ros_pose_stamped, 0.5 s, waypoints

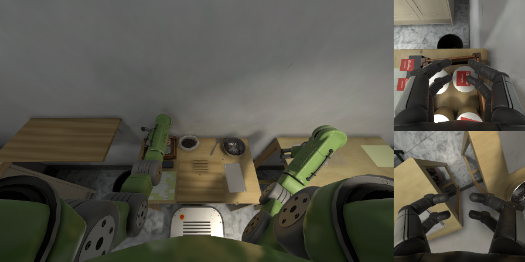R 367 -494 189, 0 0 -100, 43 90 1, 34, tips 18 -25 131, 18 25 131, -18 25 130, -18 -25 130. L 553 323 82, -5 57 -82, 100 -1 -7, 31, tips 18 24 146, 18 -23 147, -18 -23 146, -18 22 145. Base. Head 0 55. Camera 103 -2 859, 57 0 -82, 0 -100 0
right_pose: {position: {x: 0.3665, y: -0.4941, z: 0.1887}, orientation: {x: 0.221, y: 0.975, z: 0.002, w: 0.001}}
right_gripper: {position: 0.0340}
right_thumb: {thumb_x: 0.0185, thumb_y: -0.0250, thumb_z: 0.1309}
right_index: {index_x: 0.0184, index_y: 0.0249, index_z: 0.1308}
right_middle: {middle_x: -0.0184, middle_y: 0.0250, middle_z: 0.1304}
right_ring: {ring_x: -0.0184, ring_y: -0.0253, ring_z: 0.1304}
left_pose: {position: {x: 0.5528, y: 0.3231, z: 0.0825}, orientation: {x: -0.686, y: -0.662, z: -0.189, w: 0.236}}
left_gripper: {position: 0.0309}
left_thumb: {thumb_x: 0.0183, thumb_y: 0.0237, thumb_z: 0.1464}
left_index: {index_x: 0.0184, index_y: -0.0233, index_z: 0.1467}
left_middle: {middle_x: -0.0184, middle_y: -0.0234, middle_z: 0.1463}
left_ring: {ring_x: -0.0184, ring_y: 0.0221, ring_z: 0.1449}
base: {forward: 0.0000, left: 0.0000, turn_left: 0.000}
head: {pan: -0.002, tilt: 0.959}

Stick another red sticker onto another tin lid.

right_pose: {position: {x: 0.3672, y: -0.4938, z: 0.1887}, orientation: {x: 0.221, y: 0.975, z: 0.002, w: 0.001}}
right_gripper: {position: 0.0342}
right_index: {index_x: 0.0184, index_y: 0.0252, index_z: 0.1309}
right_middle: {middle_x: -0.0184, middle_y: 0.0252, middle_z: 0.1305}
right_ring: {ring_x: -0.0184, ring_y: -0.0255, ring_z: 0.1305}
left_pose: {position: {x: 0.5497, y: 0.3229, z: 0.0913}, orientation: {x: -0.687, y: -0.661, z: -0.184, w: 0.240}}
left_gripper: {position: 0.0315}
left_thumb: {thumb_x: 0.0183, thumb_y: 0.0230, thumb_z: 0.1464}
left_index: {index_x: 0.0184, index_y: -0.0229, index_z: 0.1467}
left_middle: {middle_x: -0.0184, middle_y: -0.0230, middle_z: 0.1463}
left_ring: {ring_x: -0.0184, ring_y: 0.0306, ring_z: 0.1486}
